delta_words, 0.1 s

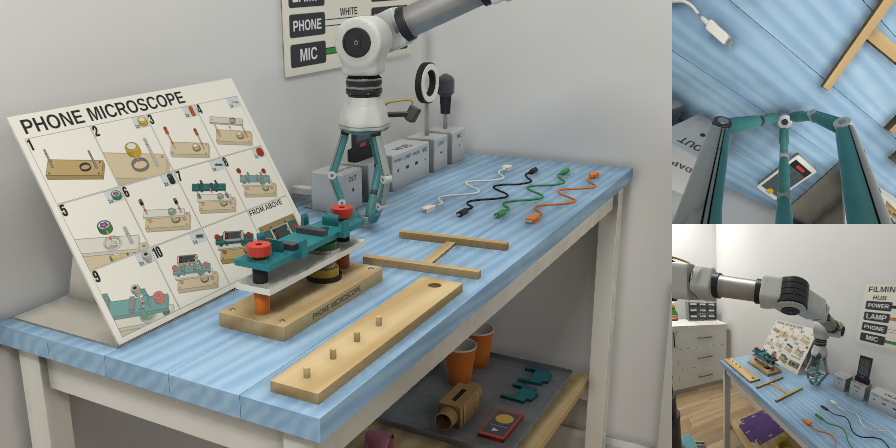R 41 388 1387, 0 100 0, -44 0 -90, 18, tips 0 -15 199, 15 8 199, -12 7 199. Base. Camera 412, -1 28 96, 100 3 0

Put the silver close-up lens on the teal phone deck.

R left 6 up 23 near 27 ccw 5 close 15t500510497i486492495m513492495 B500500500
